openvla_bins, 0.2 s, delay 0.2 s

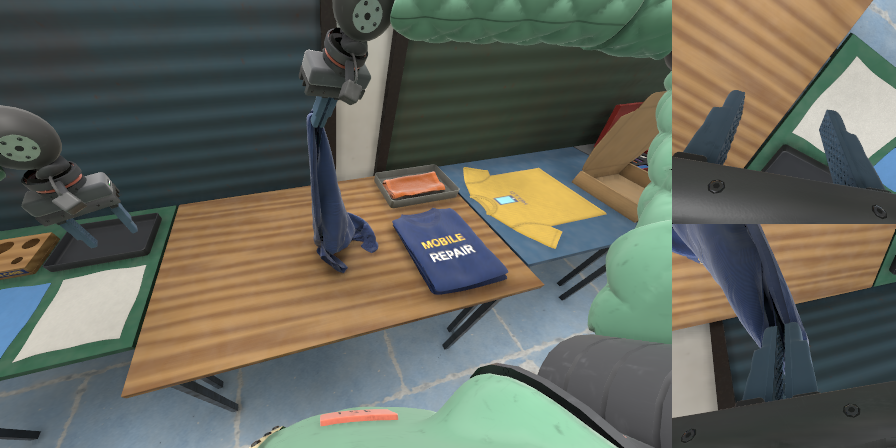R -35 -215 493, -36 40 85, -88 16 -45, 4. L -469 20 500, 0 69 72, -82 41 -40, 61. Base. Head -14 46. Camera 1507, 0 -69 -72

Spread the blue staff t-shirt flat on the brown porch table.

119 113 117 130 123 130 0 123 130 126 128 128 128 141 128 128 128 128 128
